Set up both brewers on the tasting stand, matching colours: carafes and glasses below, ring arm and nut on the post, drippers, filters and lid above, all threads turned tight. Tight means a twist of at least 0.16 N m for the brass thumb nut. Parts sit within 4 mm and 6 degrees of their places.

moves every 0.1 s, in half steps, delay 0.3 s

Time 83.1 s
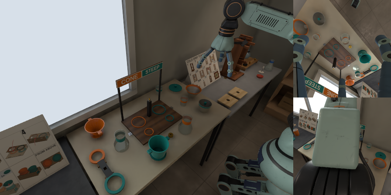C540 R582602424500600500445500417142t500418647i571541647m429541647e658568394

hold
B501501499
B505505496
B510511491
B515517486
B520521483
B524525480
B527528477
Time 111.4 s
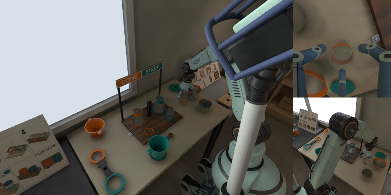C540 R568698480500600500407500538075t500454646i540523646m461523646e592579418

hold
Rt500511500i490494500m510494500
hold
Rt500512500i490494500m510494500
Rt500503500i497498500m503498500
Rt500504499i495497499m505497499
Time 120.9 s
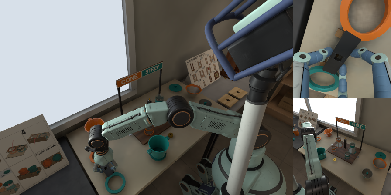C540 R448708356500600500577500564040t500469646i522515645m478515645e530620368

R510450519500488500500
R522434539500476500500
R530428556500466500500m502493498
R537432568500458500500
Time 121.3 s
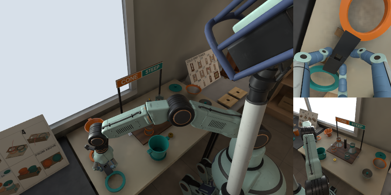C540 R448704357500600500576500565039t500469647i521514645m479514645e530619368

R542440575500456498500
R544448579500458498500i498492498m502493498
R545452581500460498500
R547454586500460500500
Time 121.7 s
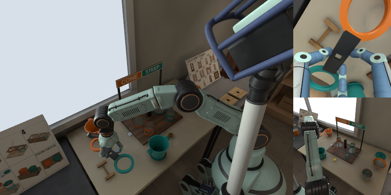C540 R455690370499600500555501583039t500469647i521514645m478514645e537606375

R551458588500460500500
R553462590502462498500i494495498m506495498
R553462590502462498500
R553462588500462500500
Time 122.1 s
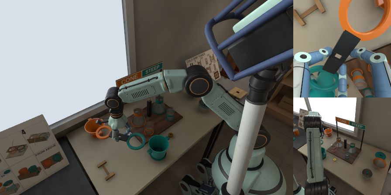C540 R465680388499600500527501596039t500469647i522514645m478514645e547594383

R555464588500460500500
R555466586500460498500
R555466586500460498500
R557468587500460498500i497494498m503494498
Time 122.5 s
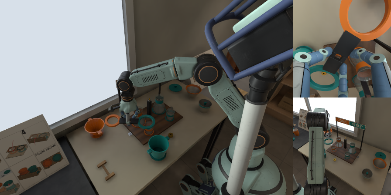C540 R476672408499600500499500600037t500469647i520514645m481514645e557586391

R555472586502460500500
R553476586502458500500
R551482586500458498500i498493498m502494498
R547496584500462498500
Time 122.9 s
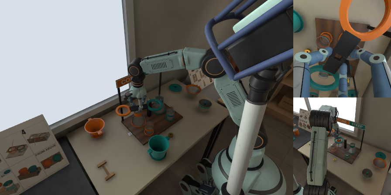C540 R489665427500600500469500595037t500469647i519514645m481514645e566581397

R537510570500468498500
R523520549502480500500i496495498m504495498
R511520527502490500500
hold
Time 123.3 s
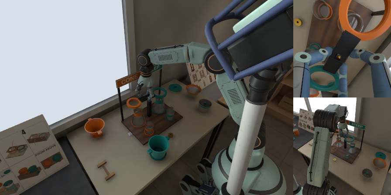C540 R499663445500600500442500582037t500469647i520514645m481514645e572580402

hold
hold
hold
R500500500
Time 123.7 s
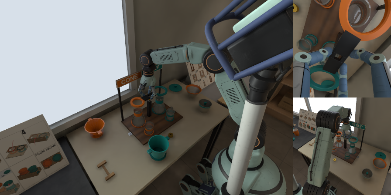C540 R501666450500600500437500577037t500469647i519514645m481514645e572581405

R500502496500500498500
R503506494500498496500
R503508494
R500510498
R500510500
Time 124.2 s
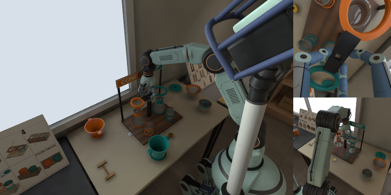C540 R501666450501600500437500577037t500469647i519514645m481514645e572581405

R500510500
R500510500
R500510500
R500508500
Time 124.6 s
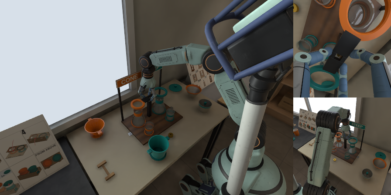C540 R502669449502600500436501577037t500469647i519514645m481514645e571582405

R500504500
hold
hold
hold
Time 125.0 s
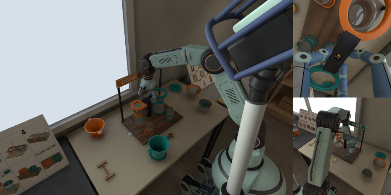C540 R502671449502600500436501577037t500469647i519514645m481514645e571582405

R500500500498502500500i497493498m503494498
hold
R500504502
R500506502500500498500
R500508500
R500508500
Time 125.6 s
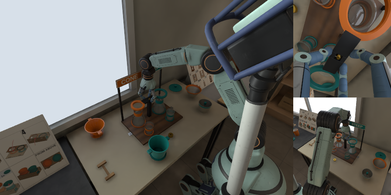C540 R501671449502600500437501577037t500469647i520514645m481514645e570583406

R502510500
hold
R500502500
hold
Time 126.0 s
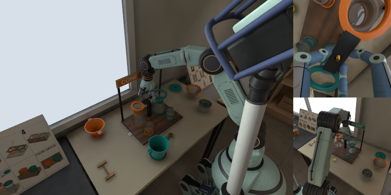C540 R501673450503600500437502577037t500469647i520514645m481514645e570583406

hold
Rt500507498i498496499m502496499
Rt500502500i499499500m500499500
Rt500498500i501501500m499501500
Rt500496500i503502500m497502500
Rt500494499i508504500m492504500
R500498500t500493499i512504501m488504501
R500484500t500497499
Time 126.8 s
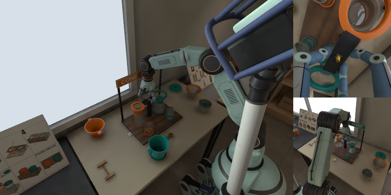C540 R502674450502600500437502577038t500468647i520515645m481515645e569583406

R502466496m493501501
R512458483500498502500t500501500m497500501
R526460469500496502500
R542476448500492502500
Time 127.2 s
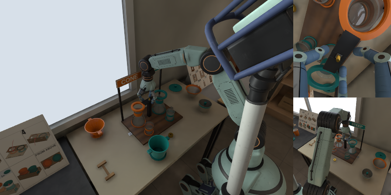C540 R502673450503600500437502577057t500461646i530519646m471519645e570583406

R554500433500488500500
R559526424500486500500
R561546422500486500500
R561560424498486500500
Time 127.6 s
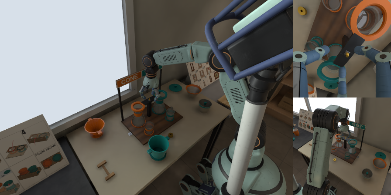C540 R507665443501600500434501575059t500462646i532519646m468519646e577576400

R558568426498484500500m499500500
R554574429498484500500
R552578433498486500500
R547580441500488500500
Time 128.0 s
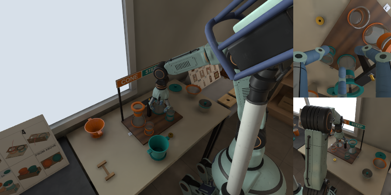C540 R520674426501600500426500568059t500462646i532519646m468519646e588569393

R539578452500490500500
R526564469498492500500
R512544485
R505522494
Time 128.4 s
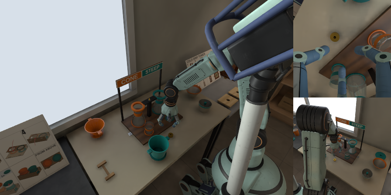C540 R533693411500600500419500559060t500462646i532519646m467519646e589568390

hold
hold
hold
R500520500t500504500i497497500m504498500
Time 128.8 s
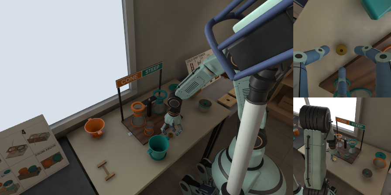C540 R535701408500600500417501556060t500462646i532519646m467519646e586570392

R502538500
R502538500t500504500m504498500
R502528500t500500501i499500500m501500500
R500518500t500504499i495497499m505497499
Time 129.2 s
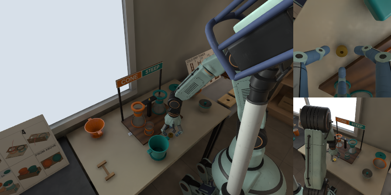C540 R536704407500600499418501557057t500464646i531518646m468518646e584570392

R500512500t500502500i498499500m502499500
Rt500503499i497498499m504498499
Rt500499501i501501501m499500501
Rt500502500i497498500m504498500
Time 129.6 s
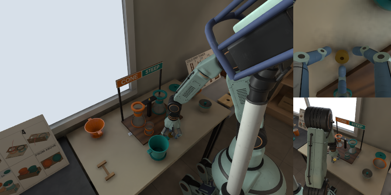C540 R536710407500600499417501556049t500467646i528516646m472516646e579573395

Rt500499501i501501501m499500501
Rt500505500i496498500m504498500
Rt500511500i491495500m510494500
Rt500512500i490494500
Rt500512500i490494500m511494500
Rt500500499i499499499m502499499
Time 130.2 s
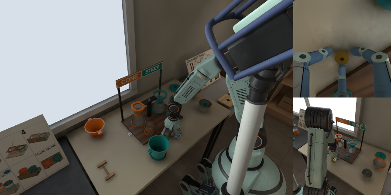C540 R536710407500600500418501557045t500469647i526515646m475515647e579573395

Rt500502498i496498497m505497497
Rt500506496i491495495m509494494
Rt500509496i489494495m511493494
R500498500m510494494
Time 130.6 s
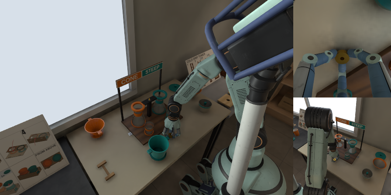C540 R536710407500600500418501557025t500479647i518511647m483510648e579573395

R498484500502496500500
R496466504502490500500i490494495m510494494
R491450511500476500500t500509496m510494495
R484440518500460500500
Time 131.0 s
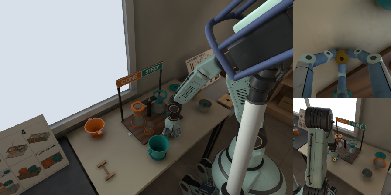C540 R536710407500600500418501557024t500479646i517510645m484509646e579573395

R479442524500448500500
R477448528500442500500
R475456527500440500500
R475460527500438500500
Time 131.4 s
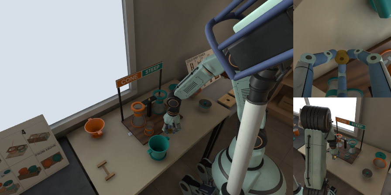C540 R534700410500600500409500541023t500479646i517510645m484509645e585570392

R477462528500438500500
R475462529500438500500
R475464529500438498500
R475466529500438498500
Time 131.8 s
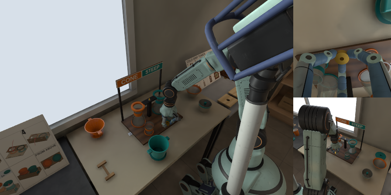C540 R528690416500600500400500497023t500479646i517510645m484509645e588569391

R475464527500438500500
R475464527500438500500
R475466529500438500500
R475466529500436500500
